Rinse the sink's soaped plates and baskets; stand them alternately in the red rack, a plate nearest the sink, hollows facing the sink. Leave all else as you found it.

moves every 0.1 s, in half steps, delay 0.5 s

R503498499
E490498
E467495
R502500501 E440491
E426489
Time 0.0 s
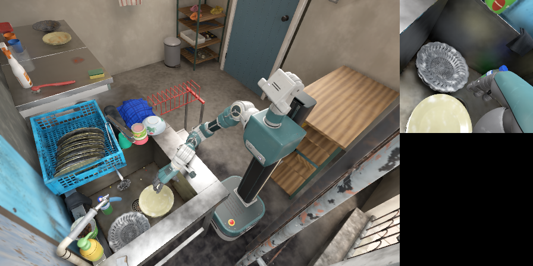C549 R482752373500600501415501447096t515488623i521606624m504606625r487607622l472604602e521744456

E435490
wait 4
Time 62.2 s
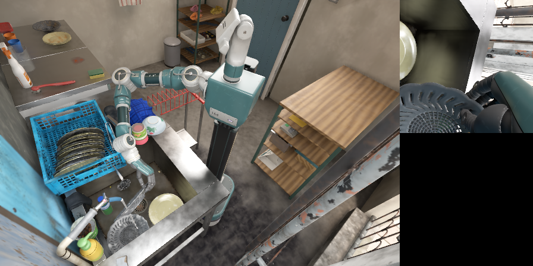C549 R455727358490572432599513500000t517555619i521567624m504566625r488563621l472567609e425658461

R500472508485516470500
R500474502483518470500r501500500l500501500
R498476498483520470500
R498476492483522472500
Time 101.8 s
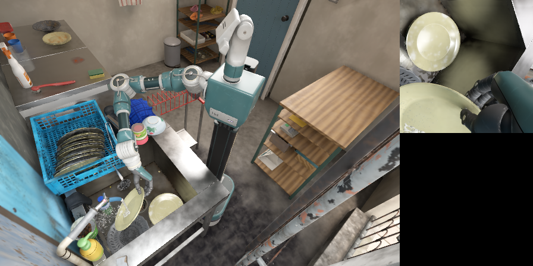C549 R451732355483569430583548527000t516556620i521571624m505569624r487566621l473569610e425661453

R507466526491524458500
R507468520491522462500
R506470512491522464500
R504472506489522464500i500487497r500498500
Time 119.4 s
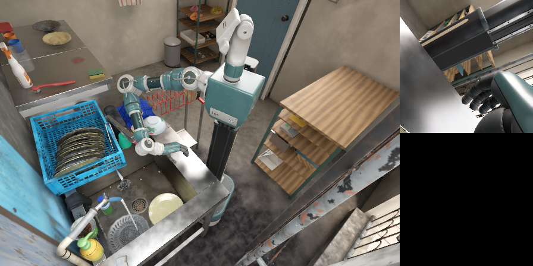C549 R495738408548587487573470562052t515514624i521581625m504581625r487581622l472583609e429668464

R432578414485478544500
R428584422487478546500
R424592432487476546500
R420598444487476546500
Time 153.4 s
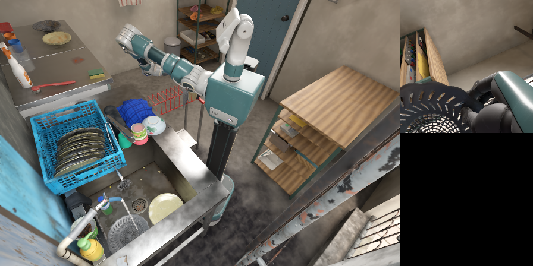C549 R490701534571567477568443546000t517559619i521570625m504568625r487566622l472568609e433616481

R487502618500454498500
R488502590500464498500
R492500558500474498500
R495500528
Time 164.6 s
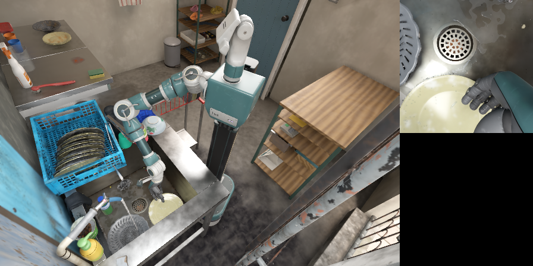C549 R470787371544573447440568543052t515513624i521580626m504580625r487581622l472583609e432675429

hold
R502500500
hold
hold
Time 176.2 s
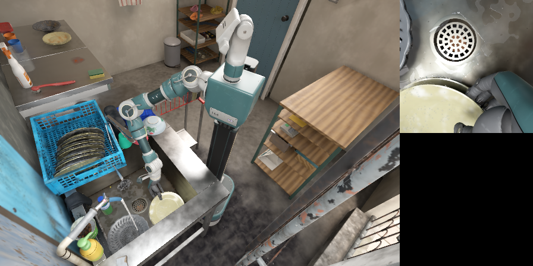C549 R469796376552563442443576531025t515537625i521580626m504576626r487571622l471560609e434682438

Rt503524487i500484497m500490497r501496499
Rt503521489i500487498r500497499
Ri500490498m500494498r500496499l500499500
Rt501511494i499490498
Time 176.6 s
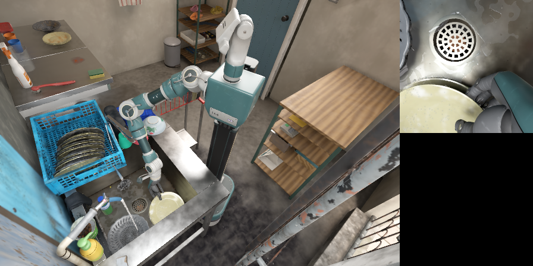C549 R469797376552563442443576531021t516542625i521580626m504576626r487572622l472562609e434682438

Rr500497500
Rt501511494i499489498m501494499r500499500l500498500
hold
Rt501512494r500502500
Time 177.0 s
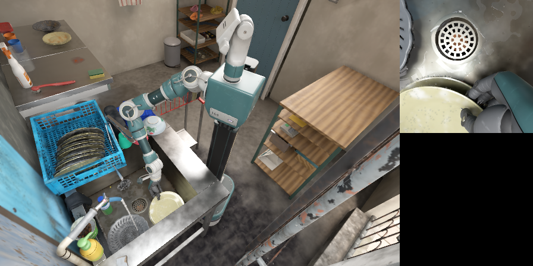C549 R470797375552562441443576531000t517557618i521571624m504570624r488569621l472573609e434683438

Rt501513493i500488497m500493498r500499500l500498500
Rm500492498r500498500
Rt502514493i500487497l501498500
R502492502500502502500r500498500
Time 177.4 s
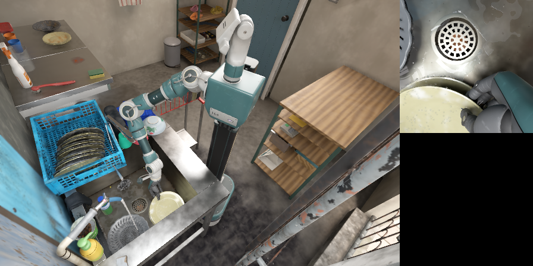C549 R470797375551562441443576531000t517557618i520571625m504570624r488566621l472571609e434683438

R502482504502506502500t501514492r500499500
R502468508506510504500
R498454512508514508500
R498444516508518510500e482472516
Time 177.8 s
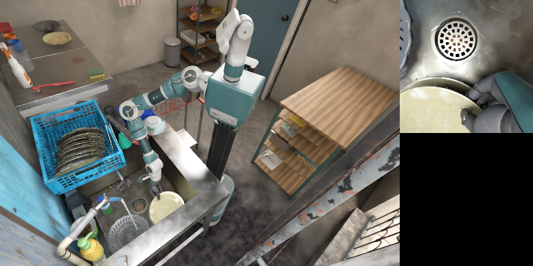C549 R470797375551562441443576531000t517557619i521571625m504570625r488566621l472569609e434683438

R498438516508520510500
R494438508508526506500
R488442500508532500500
R480446489504540492500t501516491r500501500
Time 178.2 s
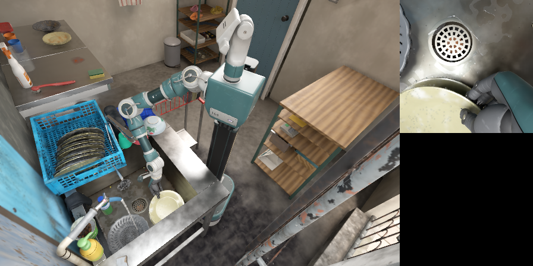C549 R469792376547565441443574536000t517557619i521571625m504570625r488565621l473568609e433681439

R475450479502546486500
R471450473500552484500
R471448471498552482500r500498500
R473446469495552480500
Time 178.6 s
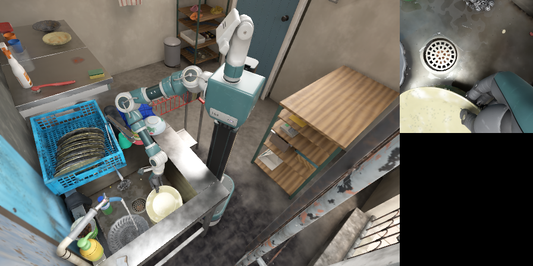C549 R467780379533572438447568550000t517556619i521570625m504570625r488565621l473568609e430675443

R473444467495552478500e490472508
R475442465495552478500t501516490r500501500l500499500
R479438463495552476500r500503500
R483436462495550476500
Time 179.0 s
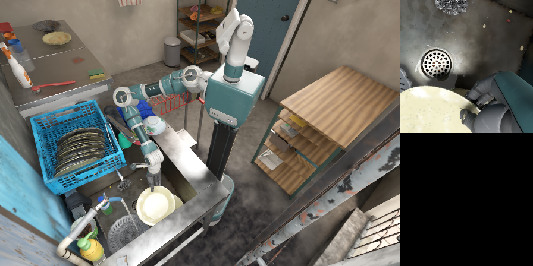C549 R461770374517570431473571566000t517557620i521571625m504570625r488565621l473568609e428671445

R483434460493550474500r500499500
R487436460493546474500
R491438460491542476500
R495450468493532480500
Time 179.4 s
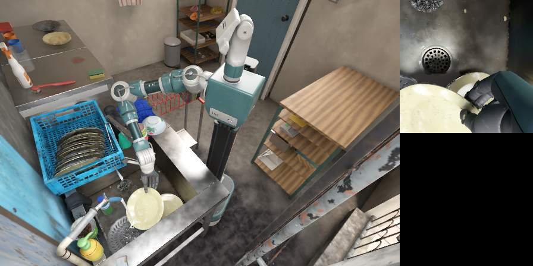C549 R455758366500567426510574567000t517556620i521571625m504569625r488564621l473568609e426666447

R497466480496522486500r500501500l500501500
R500482490496512492500
hold
hold
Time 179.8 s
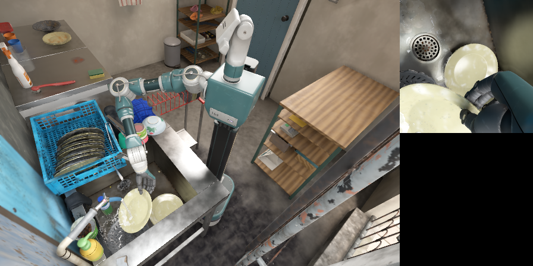C549 R450745358487566426545571555000t517556620i521571625m504569625r488564621l473567609e425663448

Rt501517490r500499500l500499500
hold
hold
hold
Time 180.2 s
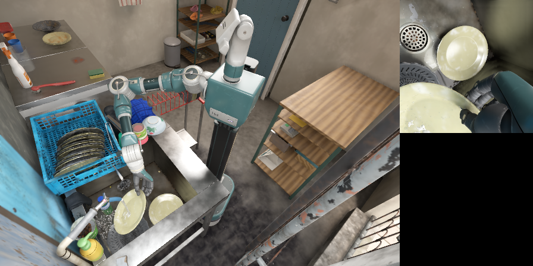C549 R449739354482565426559567545000t517556620i521571625m504569625r488565621l473568609e425661449

hold
hold
R504496500500504496500
R506490496500510492500t501518489r500501500l500501500
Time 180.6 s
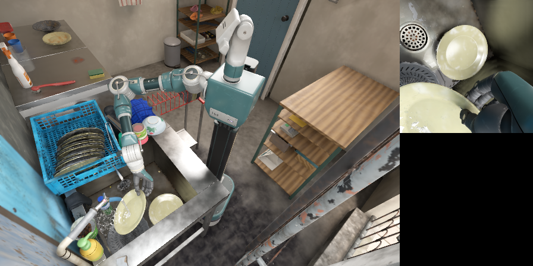C549 R449739354482565426559567545000t517556620i521571625m504569625r488564621l473568609e425661449

R510484492498520484500
R514480490497526476500
R514480496497526476500
R512482506498520482500r500498500l500499500
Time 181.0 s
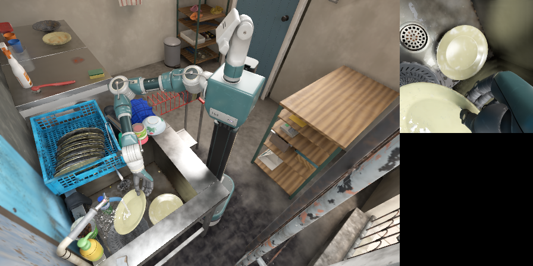C549 R449739354482565426559567545000t517556620i521571625m504569625r488564621l473567609e425661449

R510490518500510490500
R509494522500504496500
R506498518r500502500l500501500
R506498512
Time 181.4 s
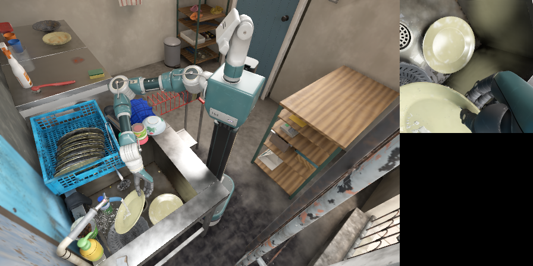C549 R451736352480567428573559535000t516557620i521571625m504569625r488565621l473568609e425661449

R502498500
R500498490m500494498r500498500l500499500e498494492
R497498478
R497498470
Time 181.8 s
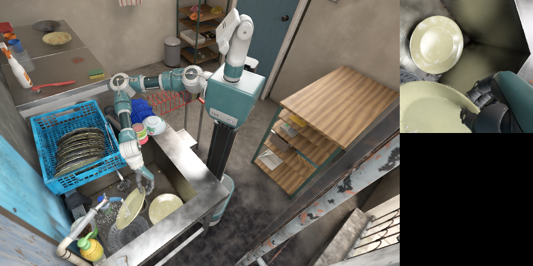C549 R452734356479568430579554529000t516557620i521571625m504568625r488564621l473567609e425660453

R497498466r500502500l500501500
R495498466
R497498470
R499498478t502518488r500498500
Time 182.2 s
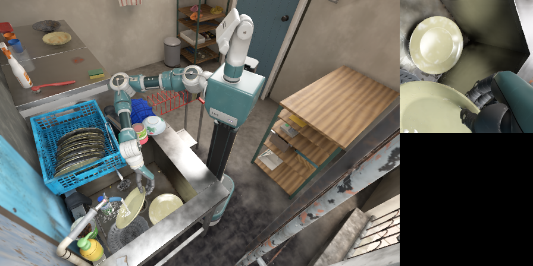C549 R452734355479568430579554529000t516557620i521571625m504568625r488565621l472568609e425660453

hold
hold
R504498510r500502500l500499500
R507498522498500500500
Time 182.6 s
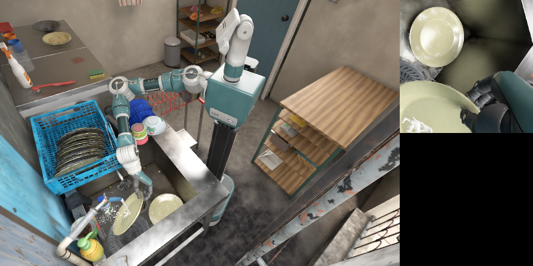C549 R451734348480568430579554529000t516557620i521571625m504568625r488566621l472568609e425661447

R509492534498504494500
R509482542498506486500t501517489i500486496r500498499
R511468548497512472500
R513460550495516462500
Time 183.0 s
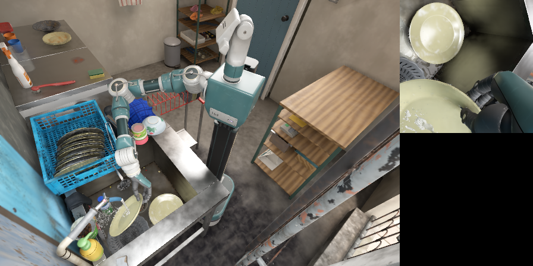C549 R450734346480568430579554529000t517558619i521571625m504568625r488564621l472568609e425662445

R511456550495520458500
R509456548495520456500
R507460542493520456500
R507464534491522458500
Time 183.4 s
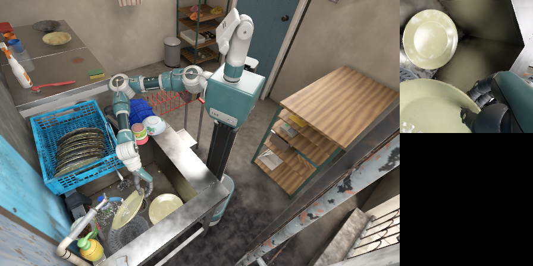C549 R452732353482569430584548526000t517558619i521571625m504568625r488565621l472568609e425660451

R505468526491522462500
R503470522491522462500
R502470514489520464500
R500472506489520466500
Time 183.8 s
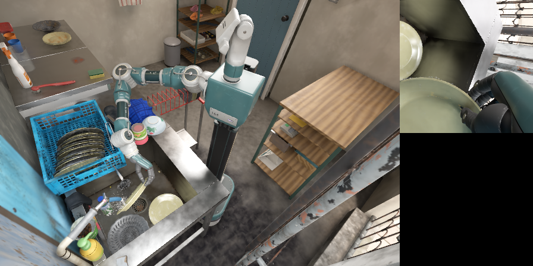C549 R454723363494570429597521512000t517558619i521571625m504568625r488564620l472567609e426655465

R500474500487522468500
R500476496485522468500
R502476490483522468500
R500476484483522470500
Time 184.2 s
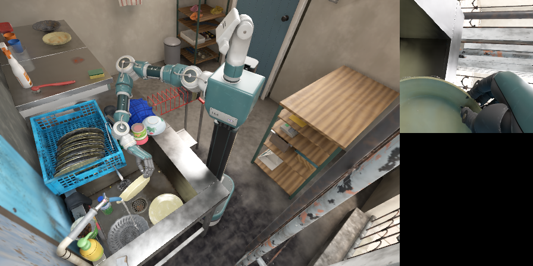C549 R455717368501566425600493495000t517558619i521571625m504568625r488564620l472567609e428650475

R499478480481522470500
R499482478479524471500
R501484474477526469500
R501486470477528469500
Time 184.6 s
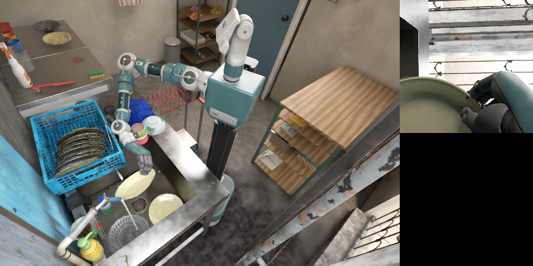C549 R454712368503559419594470482000t517558619i521571625m504568625r488564621l472567609e429648479

R499490466475532467500
R499492466471534467500e507560480
R501496468471536467500
R501498470471538471500
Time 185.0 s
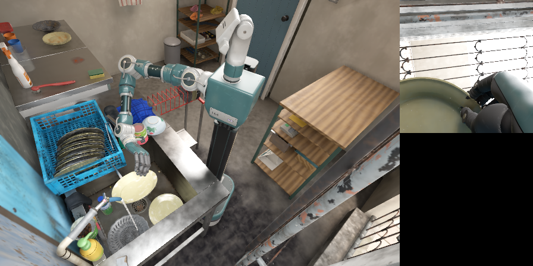C549 R453707363501547412581448473000t517558619i521571625m504568625r488564621l472567609e429651479

R501502478479532477500
R502502488486522484500
R502500496492510492500
R504498500
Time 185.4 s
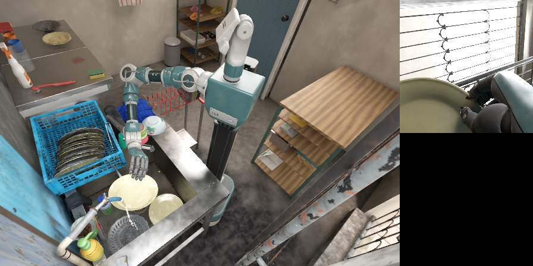C549 R452705357492533406562428469000t517558619i521571625m504568625r488565621l472567609e430661477

hold
R504498500
hold
hold
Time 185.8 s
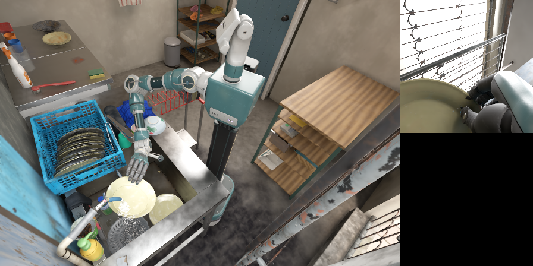C549 R451705352475521406540414470000t517558619i521571625m504568625r488565621l472567609e434674473

R504498500
R504496500
R504496500
hold
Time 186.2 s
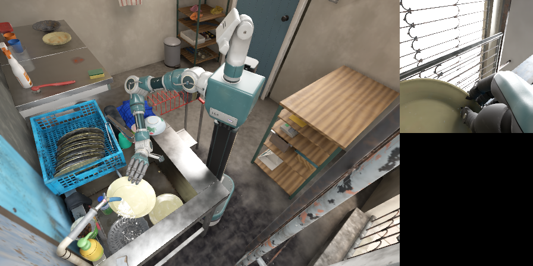C549 R451705352475521406540413470000t517558619i521571625m504568625r488565621l472567609e434675473

hold
R500502500498506502500
R498506500498512504500
R500510500496518506500
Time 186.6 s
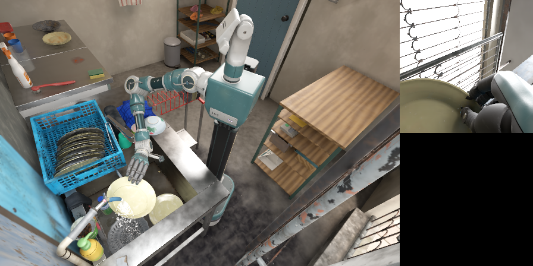C549 R452705352475521406540413470000t517558619i521571625m504568625r488565621l472567609e434675473

R506510500496520506500
R516508500496514504500
R524504499498506502500
R522498499
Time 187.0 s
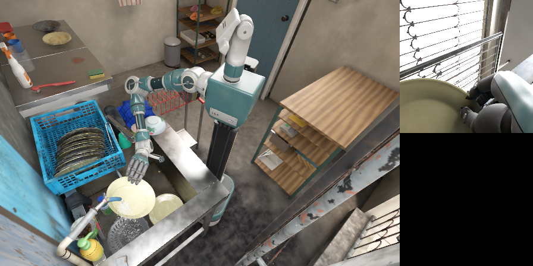C549 R451705352472520406540413470000t516558619i521571625m504568625r488565621l472567609e435676473

R518498500
R508498500
R500500500
R488498502
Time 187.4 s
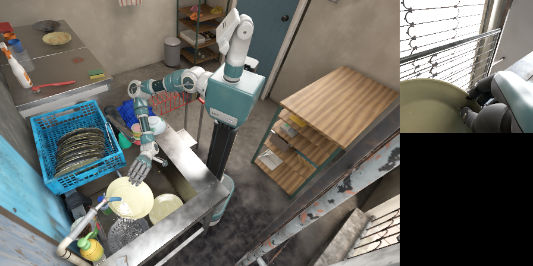C549 R452707352462518409539414467000t517558619i521571625m504568625r488565621l472567609e437681473

R480498503
R474498503
R474498503
R476498503
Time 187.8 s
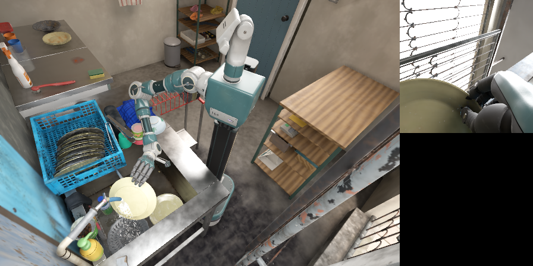C549 R455707351461517409539414467000t517558619i521571625m504568625r488565621l472567609e438683472

R480498503
R484498502
R490496502
hold
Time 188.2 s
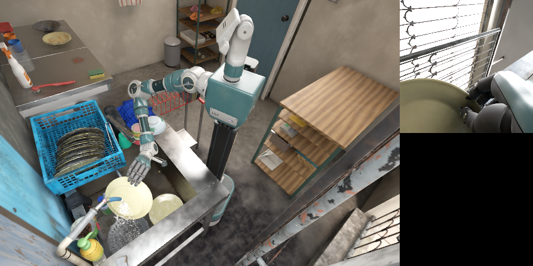C549 R450707352461517409539414467000t517558619i521571625m504568625r488565621l472567609e438681473

R504498500
R512500500
R520498501500500502500
R530490511502492504500e492482504
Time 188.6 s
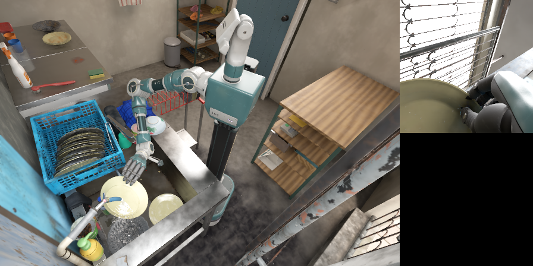C549 R445707352461517409539414467000t517558619i521571625m504568625r488565621l472567609e437679473

R539480527502484506500
R549468553504470510500
R558460576508458514500
R559458598510450518500i500486497r500497499l500501500
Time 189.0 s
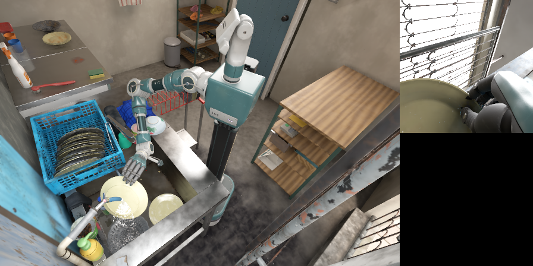C549 R446707352461517409539414467000t517558619i521571625m504568625r488565621l472567609e437679473

R553464611511450520500
R547476621508450518500
R539486627508452518500
R532494633510456516500
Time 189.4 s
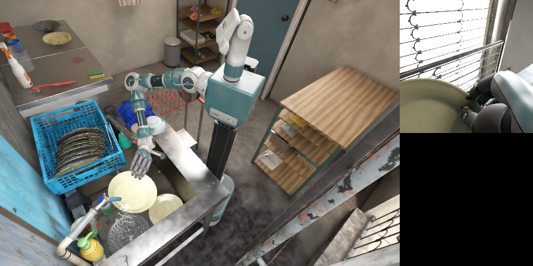C549 R455703359474518405548417471000t517558619i521571625m504568625r488565621l472567609e434672476

R526500635510458514500
R524504637510460512500
R520506638512462512500
R516506638514464512500
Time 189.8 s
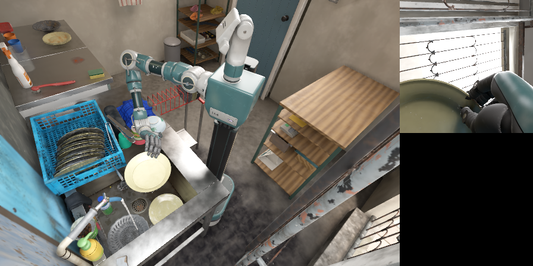C549 R466697383505524403566426485000t517558619i521571625m504568625r487565621l472568609e431646485

R514504638516466510500
R514504640516468508500
R514504640518470508500
R512502638518472508500
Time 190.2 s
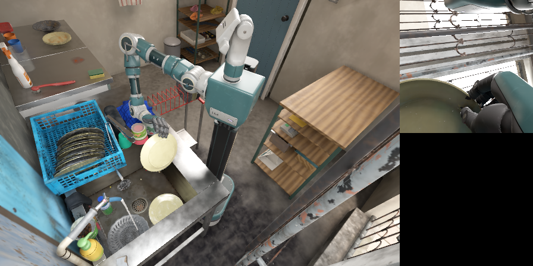C549 R472697411529533410575434500000t517558619i521571625m504568625r487565621l472568609e433625487

R510502638518474510500
R510502638518474510500
R510502640520472509500
R510502640518472510500
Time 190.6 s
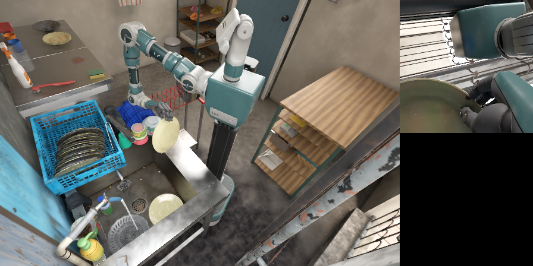C549 R476698440546544423578438511000t517558619i521571625m504568625r487565621l472568609e436612484

R510502638516472510500
R508504638514472512500
R506504640512470512500
R504504640508468512500
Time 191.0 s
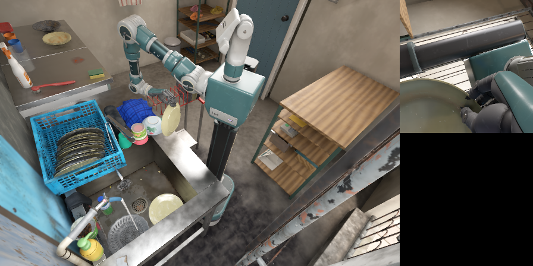C549 R478699469555556439579441517000t517558619i521571625m504568625r487565621l472568609e437605481

R502504640506466510500
R502506640504462508500
R500506638502460504500
R498506638498458500500
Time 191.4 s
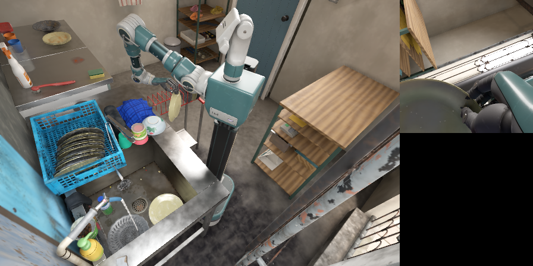C549 R480700494560565454579444525000t517558619i521571625m504568625r487564621l472568609e437605480

R496506638498456498500
R494508638498452494500
R494508636496452488500
R491510630496452484500
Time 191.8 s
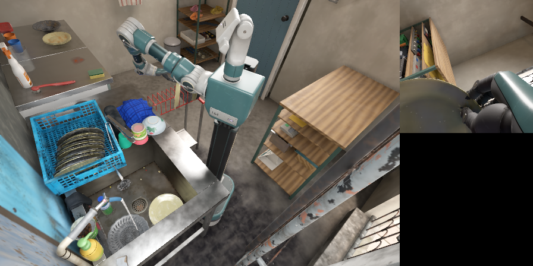C549 R480701527565571474574449544000t517558619i521571625m504568625r487564621l472568609e435609481

R491510618496454484500
R492508590498464486500
R496504558500474490500
R499502528500486494500
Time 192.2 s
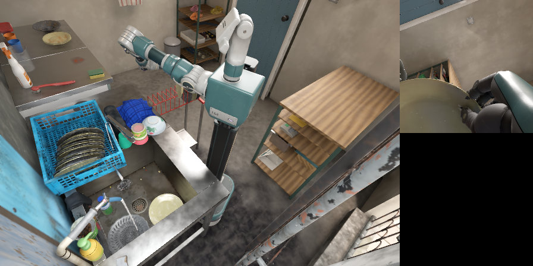C549 R480702557572569493555448565000t517558619i521571625m504568625r487564621l472568609e434619485

hold
hold
hold
hold
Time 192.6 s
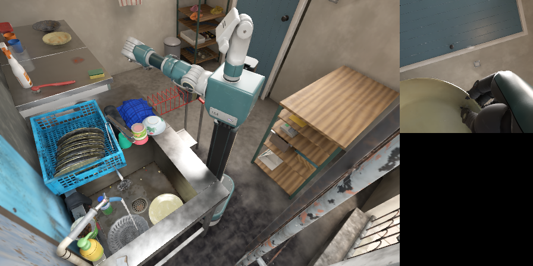C549 R478704579579561511530447579000t517558619i521571625m504568625r487564621l472568609e433633489

hold
R500498496
hold
hold
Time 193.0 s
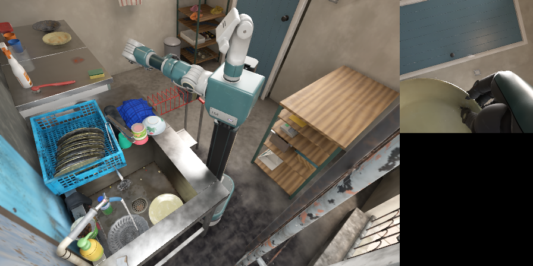C549 R478704582579559514526446580000t517558619i521571625m504568625r487564621l472568609e433635489

hold
R502506496500498500500
R504518494502496500500
R506534494502494502500
